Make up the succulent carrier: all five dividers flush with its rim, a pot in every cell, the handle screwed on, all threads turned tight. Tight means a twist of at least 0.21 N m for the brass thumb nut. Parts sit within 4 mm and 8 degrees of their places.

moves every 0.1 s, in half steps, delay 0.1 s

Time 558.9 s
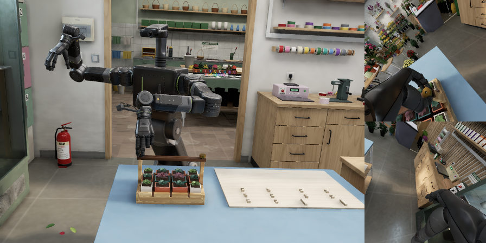C514 R337552705500600500453500412096t515488623i521606624m504606625r487607622l472604602e343565773 L464619570500600500494500600018t516471624i524438626m505437625r491459557l479459552e539574618

L504498501502584502500
L504498501500584502500t499478492r500499499l500499499e545492514
L504498501500584502500
L506498501500582502500
L504498499500582502500
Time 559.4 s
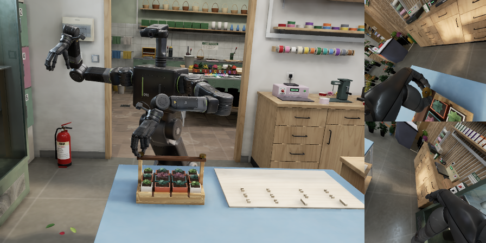C514 R337552705500600500453500412096t515488623i521606624m504606625r487607622l472604602e343565773 L464619571500600501562499578018t515471624i524438625m505437626r490458556l478458551e551573622

L504498499500584502500
L504498499500584502500
L504498499500584500500
L502498498500584500500
L502498498500584502500
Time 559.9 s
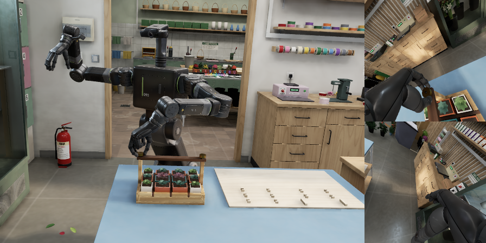C514 R337552705500600500453500412096t515488623i521606624m504606625r487607622l472604602e343565773 L464619571501600501598499519018t515470624i524438625m505436626r490458556l478458551e548576621

L502498498500584502500
L502496498500584500500
L500498498500584500500
L500496500500576500500
L500496500500548500500t498479493r500499500
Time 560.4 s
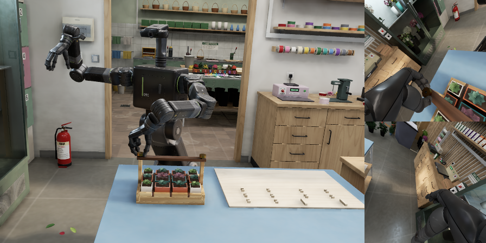C514 R337552705500600500453500412096t515488623i521606624m504606625r487607622l472604602e343565773 L464619570500600500585500448018t515470624i524438625m505437626r490458556l478458551e527576616

hold
hold
L502496500500502500500t497479493m500509496
L502496500500506500500t498490497i499505498m500505498
L500498500t501500500i500499500m500501500
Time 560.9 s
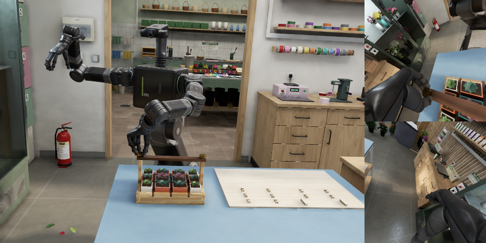C514 R337552705500600500453500412096t515488623i521606624m504606625r487607622l472604602e343565773 L464619570500600501573500431018t516471624i524438625m505437625r490457556l478458551e517574616

L500498500498474500500t500501500m500499500e546504500
L502498500498434500500t499501500i500499500m500498500
L506498501500410500500t498501500i500498500m500497500
L506498501500402502500t500502500i500497500m500496500e617514517
L504498501500400502500t500507500i500490500m500491500r500500503l500501501
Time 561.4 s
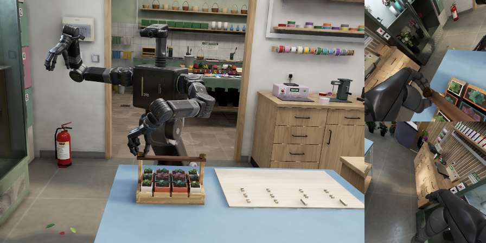C514 R337552705500600500453500412096t515488623i521606624m504606625r487607622l472604602e343565773 L464619570502600500592498461024t516473624i524435626m505435626r490457556l478458551e532576617

L502498502500400502500t500506500i499490499m501493500r500502506l501503503
L500498502500404502500t499504500i500494500r500501504l500501504
L500498502500406502500i500499500r500502506l500501503
L500498502500410502500l500500502
L500498502500408502500r500502503l501502503e503518504
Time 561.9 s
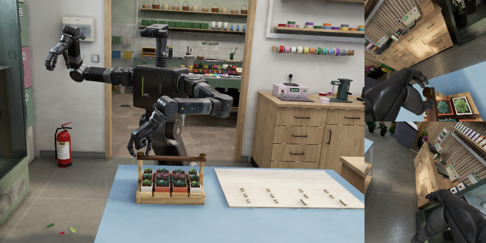C514 R337552705500600500453500412096t515488623i521606624m504606625r487607622l472604602e343565773 L464619570501600500590499544038t515480624i524426626m506427626r490459562l478460554e551575622

L500498500500402502500r500500502l501502503
L502500498500400500500l501501503
L502498498500398500500
L500498500500396500500
L500498500500398500500t500495500i500506500m500506500l500499501
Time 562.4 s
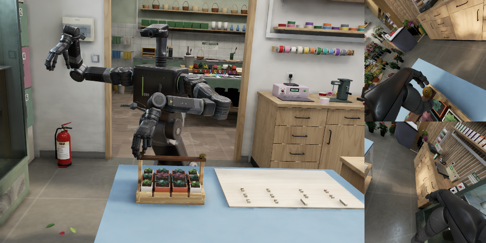C514 R337552705500600500453500412096t515488623i521606624m504606625r487607622l472604602e343565773 L464619571499600500527500596038t515480624i524426626m506427626r490460566l479462558e546578621

L502498498500398498500
L502498500500414498500t500495500i500506500m500506500e419502487
L502500502500450498500t500495500i500506500m500506500
Lt500496500i500506500m500506500
L506498501t500496500i500506500m500501499
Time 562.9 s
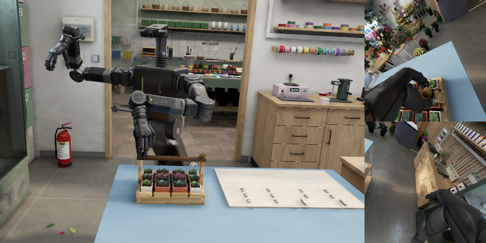C514 R337552705500600500453500412096t515488623i521606624m504606625r487607622l472604602e343565773 L464618570499600499455501589026t515474624i524433626m506433626r490459566l479461559e529580617

Lt500499500i500502500m500502499
Lt500491497i499505498m500505497r500500499l500500499
Lt501484495i498508497m500509497r500500497l500500497
Lt501484495i498509497l501500497
Lr500500497
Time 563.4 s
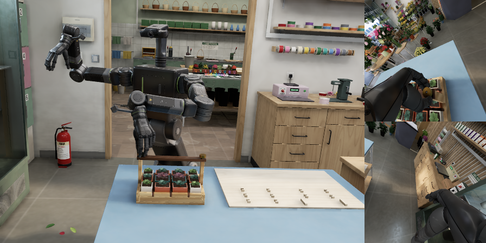C514 R337552705500600500453500412096t515488623i521606624m504606625r487607622l472604602e343565773 L464619570500600499455500589020t515471624i524436626m506436625r490459565l479461558e528579617

Lr500500497l501499498
Lt501484495i498509497l500500498
Li498510497m499508497r500500497l500500498
Lt501483495r500500497l500500498
Ll500499498
L502498502t502483495r500499497l500499498
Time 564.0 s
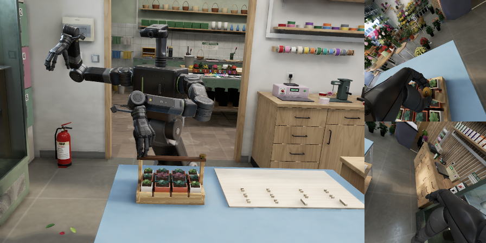C514 R337552705500600500453500412096t515488623i521606624m504606625r487607622l472604602e343565773 L464619570500600499455500589019t515471624i524436626m506437625r490460559l479460553e528579617

hold
hold
L504498503502514500500r499499499l500499499
L504498503502544500500
L504498503500568500500
L502498502500578502500
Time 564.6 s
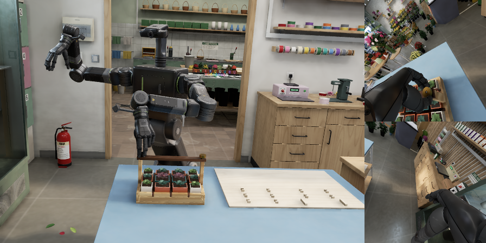C514 R337552705500600500453500412096t515488623i521606624m504606625r487607622l472604602e343565773 L464619570500600500472500596019t517470624i524436626m505437625r490458556l478458551e532579618

L502498502500580502500t498481494i499512496m501508497r500499499e567488513
L500498502500580500500t496479493i498513496m501509497
L500496502500572500500
L500498502500552502500t494480493m500510496
L504498501500534502500t493481493i499512496
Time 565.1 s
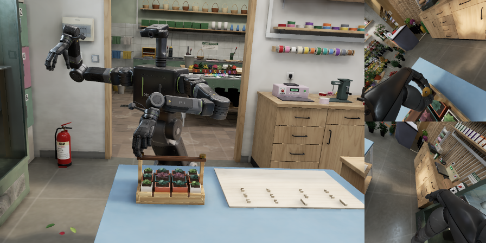C514 R337552705500600500453500412096t515488623i521606624m504606625r487607622l472604602e343565773 L464619570500600500537500593017t521469624i523437625m506437625r490457556l478458551e547578621

L502498502500498500500
Lt492481493
hold
Lt492481493
hold
L504498501500500500500t494484494i498509497m500509496
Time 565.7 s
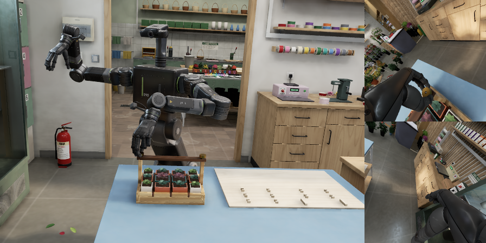C514 R337552705500600500453500412096t515488623i521606624m504606625r487607622l472604602e343565773 L464619571500600500538500592017t519469624i524438625m505437625r490457556l478458551e548578621

L504498501500496500500t497493498i499504499m500504499
L504498501500492500500t500501500i500499500m500499500
L504498501500492500500t500501500
L504498501500494500500t500502500i500498500m500498500
L502498500500496500500t499502500i500498500m500498500
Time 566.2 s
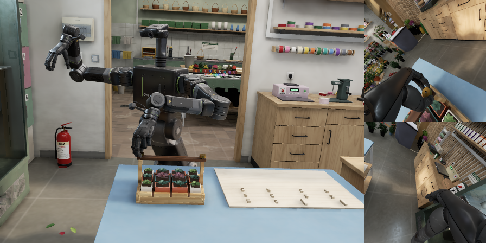C514 R337552705500600500453500412096t515488623i521606624m504606625r487607622l472604602e343565773 L464619571500600500534500594021t520471624i524436625m505435626r490457556l478458551e547578621

L502498500t499504500i500495500m500496500r500500501
Lt498508500i500492500m500492500r500503503l500501501
Lt497507500m501494500r500502506l501502505
Lt497505500r500501504l500501504
Lr500500503l500501503
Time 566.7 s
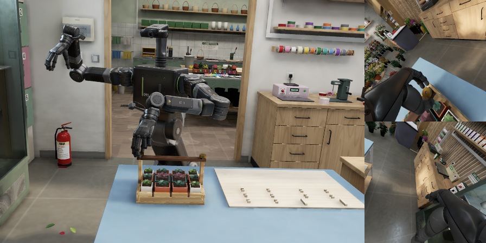C514 R337552705500600500453500412096t515488623i521606624m504606625r487607622l472604602e343565773 L464618571500600500533500595036t517479624i524428625m506427626r490460560l478460554e547578621

Lt498501500r500500502l501502503
hold
L500500500r500500502l501501503
Lr500500502
Lr500500502
L502498500r500500502l500499501
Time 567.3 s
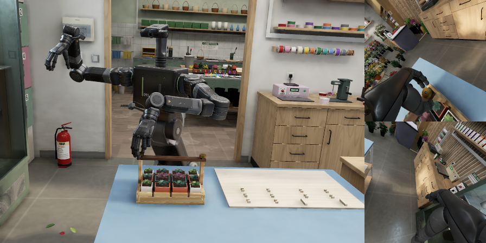C514 R337552705500600500453500412096t515488623i521606624m504606625r487607622l472604602e343565773 L464619570500600500533500595038t515480624i524427625m506427626r490460564l479462559e546578621

hold
L504498501500502500500
L504498499500508500500
L504498499500504500500t500496500i500505500m500505499
L504498499500484500500m500506499
L504498501500472502500t500496500i500505500m500506500
Lt500496500i500506500m500505500
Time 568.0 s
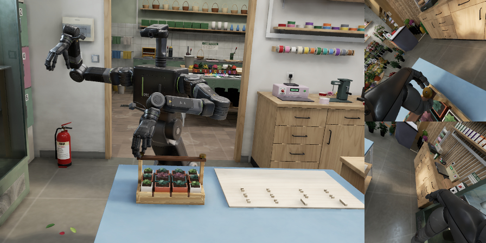C514 R337552705500600500453500412096t515488623i521606624m504606625r487607622l472604602e343565773 L464619570500600500531500595032t515477624i524431626m506431625r490460566l479461559e546578621

L500498500500494500500i500505500m500504500
Lt500496500i500506500m500505500
L502498500t500496500i500506500m500505500
Lt500501500i500506500m500499500
Lt501491498i499505498m500504498
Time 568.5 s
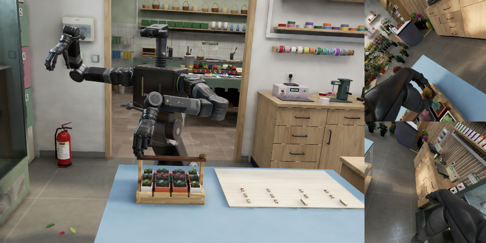C514 R337552705500600500453500412096t515488623i521606624m504606625r487607622l472604602e343565773 L464618570500600500523500597022t515474624i524437626m506436626r490460566l479461559e545578620

Lt502478493i498510496m499510495r500500497l500500498
Lt503472490i497512494m499514494l501500497
Lt502477493i498511496m499511496r500500497
Li498512496m500512496r500500497l501499497
hold
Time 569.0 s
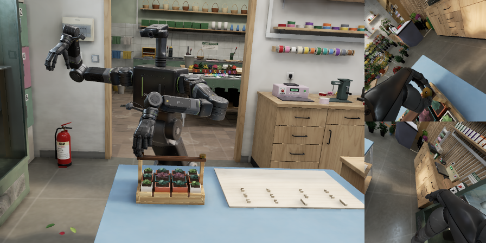C514 R337552705500600500453500412096t515488623i521606624m504606625r487607622l472604602e343565773 L464619570500600500523500597018t516471624i524439625m506437625r490460563l479461557e545578620

Lm500512495r500500497l500500498
L504498501500504500500t501477492i497512496r500500497l500500498
L502498500500514500500
L504498501500522500500t501476491i497513495r500499497l500499498
L504498501500526500500t501473490i497515495m499514494l500499498
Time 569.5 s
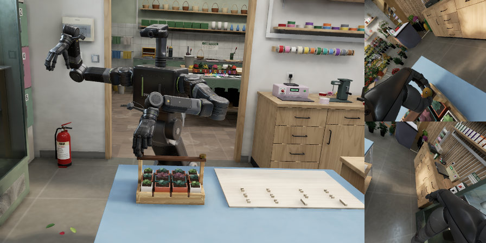C514 R337552705500600500453500412096t515488623i521606624m504606625r487607622l472604602e343565773 L464618570500600500529500596018t516472624i524439625m506438625r490460559l479460553e546578621

L504498501500528500500t501469488i497517494m499515493
L502498500500528502500t500468487i497518493m500515493r500499499l500499499
L502498500500528502500t498468487e516492504
L502498502500528500500r499498499
L502498502500524500500t495469487
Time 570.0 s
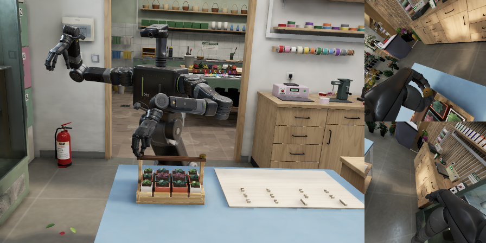C514 R337552705500600500453500412096t515488623i521606624m504606625r487607622l472604602e343565773 L464618570500600500551500586017t521471624i523438626m506439625r490458556l478459551e549578622

L502498502500518500500
L502498502500514500500
L502498502500512500500t493469487m499513494
L502498502500510500500
L502498502500510500500
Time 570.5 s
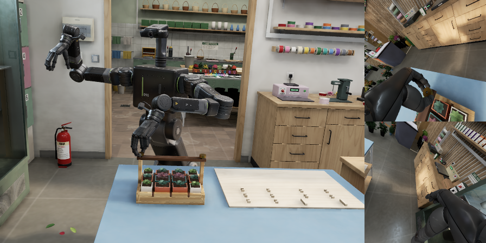C514 R337552705500600500453500412096t515488623i521606624m504606625r487607622l472604602e343565773 L464618570500600500562500579017t521471624i523438626m506439625r490457556l478459551e551577622

L502498502500510500500t491469487
L502498502500512500500
L502498500500512500500
L502498500500510502500t490469487
L502498500500510502500
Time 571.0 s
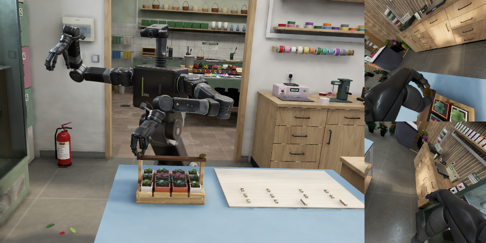C514 R337552705500600500453500412096t515488623i521606624m504606625r487607622l472604602e343565773 L464618570500600500568500573017t520471624i523438626m505440625r490457556l478459551e551577623

L502498500500500500500
Lt489469486
hold
hold
Lt489469486i498518493
Lt490472489i498515494m501511495
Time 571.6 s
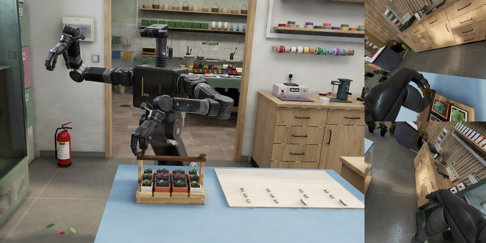C514 R337552705500600500453500412096t515488623i521606624m504606625r487607622l472604602e343565773 L464618570500600500568500574018t519471624i523438626m505439625r490457556l478459551e551577623

L502498500500498500500t496488497i499507498m500505498
L500498502500494500500t511502501i499500500m499499500
L500498502500492500500t511503501i499499500m499498500
L499498504500494500500t509502500i499498500m500497500
L502498502500496500500t504502500i500498500m500497500
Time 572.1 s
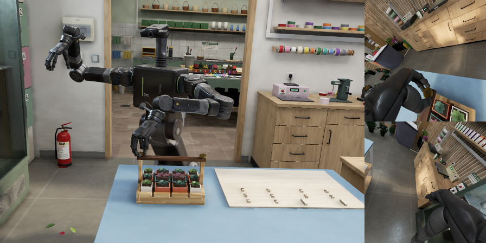C514 R337552705500600500453500412096t515488623i521606624m504606625r487607622l472604602e343565773 L464618570500600500565500576021t514473624i523436626m505438625r490457556l478459551e551577623

Lt502503500i500495500m500495500
Lt499508500i500491499m500490500r500501502l500501504
Lt498506500m501492500r500502506l500501503
Lt497503500r500501504l501502506
Li501499500m501498500r501503504l501501504
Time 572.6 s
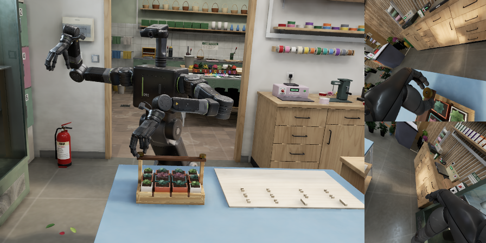C514 R337552705500600500453500412096t515488623i521606624m504606625r487607622l472604602e343565773 L464618570500600500564500577037t518480624i523428625m505428625r490458558l478459554e551578622

Lr501502504l500500503
Lt499499500l500500502
L502492500r500500502
L502474500r499499502l501501502
L501452508
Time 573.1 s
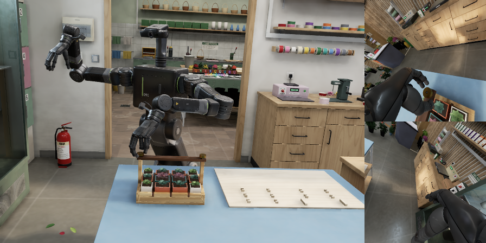C514 R337552705500600500453500412096t515488623i521606624m504606625r487607622l472604602e343565773 L464618570500600500564500577038t515480624i524427625m506427625r491461564l478461558e551577622

L502436529
L505438551
L507448571
L507462584
L508472590
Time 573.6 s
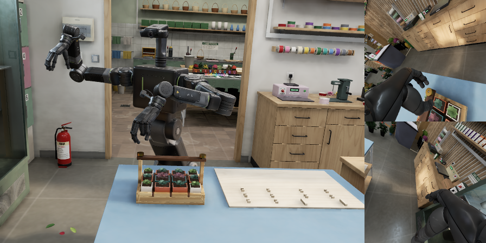C514 R337552705500600500453500412096t515488623i521606624m504606625r487607622l472604602e343565773 L464605579500600500563500577038t515480624i524427625m506427625r490460566l479461560e553573623

L509478586e523484509
L508480576
L506484561
L504490543
L503492525
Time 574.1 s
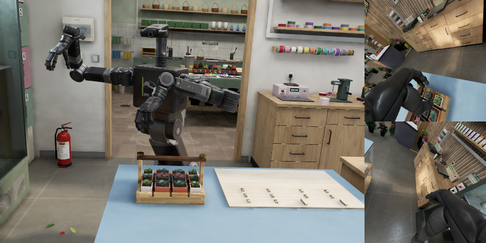C514 R337552705500600500453500412096t515488623i521606624m504606625r487607622l472604602e343565773 L466599599500600499563501577038t515480624i524427625m506427625r490460566l479461560e558570625

L503496508
hold
hold
hold
hold
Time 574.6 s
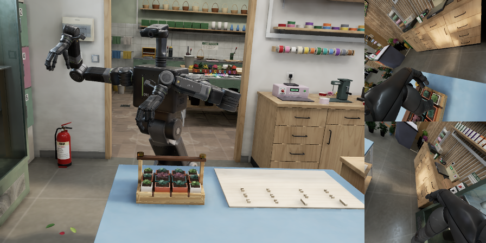C514 R337552705500600500453500412096t515488623i521606624m504606625r487607622l472604602e343565773 L466598603500600500563500577038t515480624i524427625m506427625r490460566l479461560e558570625

hold
hold
hold
hold
hold
